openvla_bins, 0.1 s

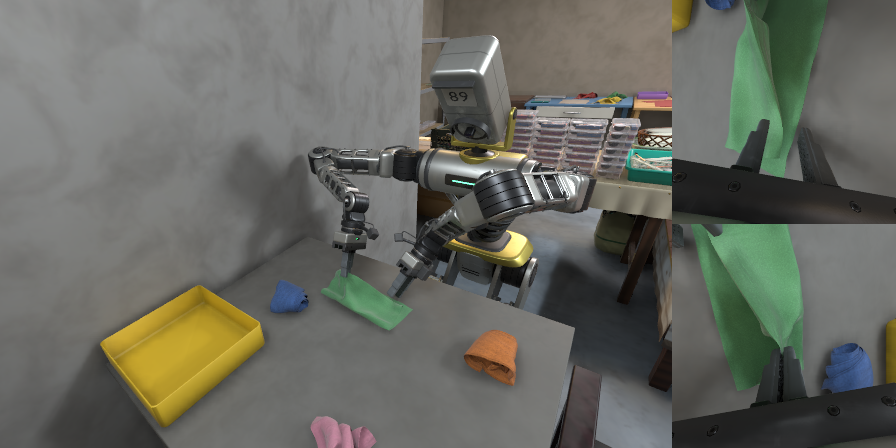R 28 143 963, -14 99 9, -59 -2 -81, 2. L 169 194 927, -53 82 19, 60 21 78, 34. Base. Camera 637, -8 -89 -45

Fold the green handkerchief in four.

125 126 124 133 130 124 12 128 128 128 128 128 128 79 128 128 128
